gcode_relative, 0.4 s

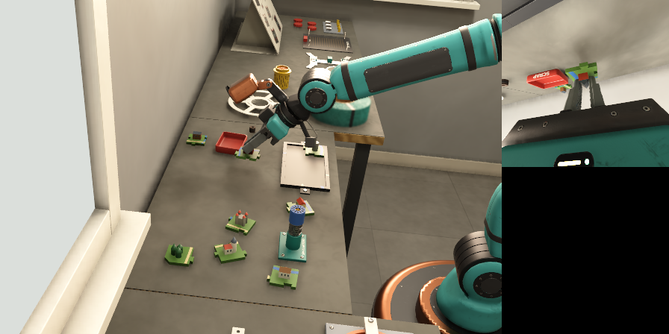R 683 63 71, 65 6 -75, -9 100 0, 15. Camera 379 1153 685, 22 -83 -51, -95 -30 7

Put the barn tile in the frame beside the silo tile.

G91 G1 X-36.7 Y-28.9 Z5.3 A-0.1 B-0.3 C-21.0 S0.0
